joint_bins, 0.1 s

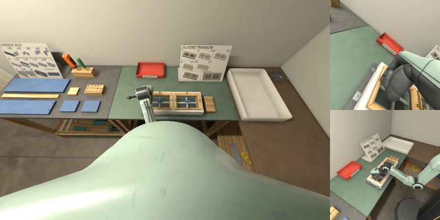R joints -18 7 116 -10 -88 15, 580 139 98, 1 1 -100, 100 0 1, 0, tips 27 52 97, 23 56 148, 8 53 90, -13 48 80. Torso joints 692. Base. Head 0 62. Camera 93 0 814, 47 0 -88, 0 -100 0

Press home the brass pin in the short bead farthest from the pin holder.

128 130 132 128 122 127 0 128 128 128 128 129 128 128 128 128 128 128 128 128 128 128 128 128 128
